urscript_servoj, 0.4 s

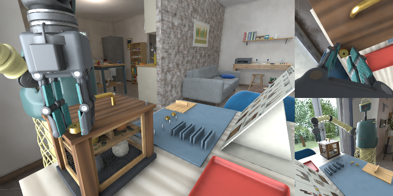R joints 146 48 31 98 -58 -76 -100, 732 -411 217, 0 0 -100, 80 60 0, 33. Torso joints 490. Base. Camera 970 -546 328, -49 82 -29, 86 50 -3
servoj([2.5455, 0.8447, 0.5435, 1.7098, -1.0083, -1.3300, -1.7448])
rq_move(181)
set_torso([0.490])
set_base([0.000, 0.000, 0.0000])

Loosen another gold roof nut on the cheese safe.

servoj([2.6100, 0.7524, 0.4005, 1.7078, -0.9012, -1.2430, -0.9362])
set_base([0.000, 0.000, 0.0002])
